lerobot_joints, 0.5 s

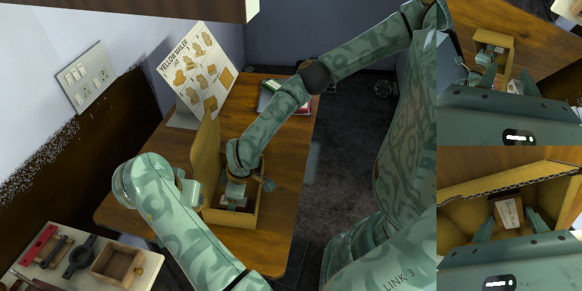R joints 67 -7 -88 60 76 -90 91, 502 83 27, 21 2 -98, -11 99 -1, 68. L joints 64 43 -45 87 120 -108 -15, 547 224 216, 6 -47 -88, 99 11 0, 50. Torso joints 319. Base. Camera 295 527 730, 32 -64 -70, -93 -33 -13
{"right_j1.pos": 67.3, "right_j2.pos": -7.2, "right_j3.pos": -87.8, "right_j4.pos": 59.6, "right_j5.pos": 75.7, "right_j6.pos": -89.6, "right_j7.pos": 91.2, "right_grip.pos": 62, "left_j1.pos": 63.5, "left_j2.pos": 42.9, "left_j3.pos": -45.0, "left_j4.pos": 87.1, "left_j5.pos": 120.1, "left_j6.pos": -108.4, "left_j7.pos": -15.4, "left_grip.pos": 45, "t1.pos": 318.9, "forward.pos": 0.0, "left.pos": 0.0, "turn_left.pos": 0.0}

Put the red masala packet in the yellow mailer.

{"right_j1.pos": 74.3, "right_j2.pos": 2.1, "right_j3.pos": -85.4, "right_j4.pos": 78.5, "right_j5.pos": 87.5, "right_j6.pos": -102.4, "right_j7.pos": 101.9, "right_grip.pos": 62, "left_j1.pos": 63.7, "left_j2.pos": 42.8, "left_j3.pos": -45.1, "left_j4.pos": 87.2, "left_j5.pos": 120.2, "left_j6.pos": -108.5, "left_j7.pos": -15.2, "left_grip.pos": 45, "t1.pos": 318.3, "forward.pos": -0.1, "left.pos": 0.0, "turn_left.pos": 0.0}
